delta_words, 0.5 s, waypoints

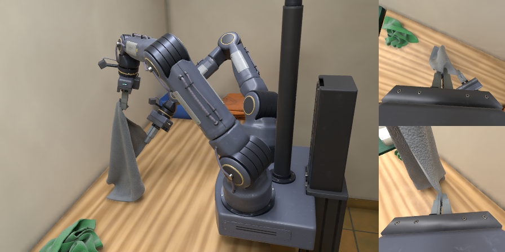R -211 630 1262, -60 70 -39, -60 -7 79, 3. L -259 427 1141, -25 97 7, -1 -8 100, 3. Base. Camera 809, -2 41 91, 100 5 0

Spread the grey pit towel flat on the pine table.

R right 5 up 37 near 6 tipaway 5 ccw 6 tipright 6 close 3 L left 3 up 14 near 34 tipnear 5 cw 21 tipright 1 close 3 B500500500
